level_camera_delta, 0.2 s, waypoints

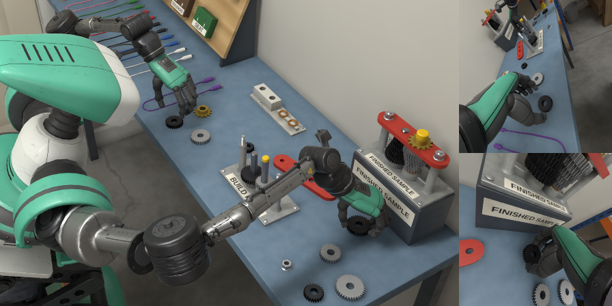R 283 968 846, 1 100 -1, 100 -1 -2, 42, tips 15 17 124, 21 75 125, 4 74 125, -12 68 122, -27 70 110. L -141 949 1212, 3 100 -2, -81 3 58, 56, tips 15 -11 124, 21 -82 126, 4 -82 125, -12 -83 122, -27 -85 109. Base. Camera 1001, 0 67 74, 100 -1 0

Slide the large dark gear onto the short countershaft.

R475461516500485500485t501514497i500491498m500495499r500500500l500500500 L499500500500500500501t500500500i500500500m500500500r500500500l500500500 B500500500
